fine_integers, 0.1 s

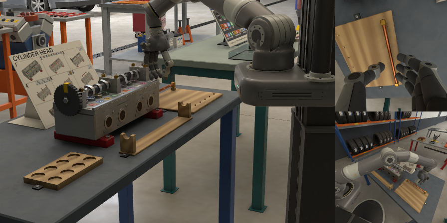R 440 -605 111, -8 7 -99, 76 -64 -11, 29, tips 0 -29 176, 30 23 178, 0 23 178, -30 23 178. Base. Camera 327 1646 614, 3 -96 -29, -100 -3 -1
43983,-60503,11123,-27577,-12830,631,2924,0,-2922,17581,3034,2303,17791,0,2332,17823,-3034,2337,17810,0,0,0

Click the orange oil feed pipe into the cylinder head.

43449,-61735,9798,-26713,-14771,774,2424,0,-2422,17381,3034,2103,17691,0,2032,17723,-3034,2037,17710,8,0,1
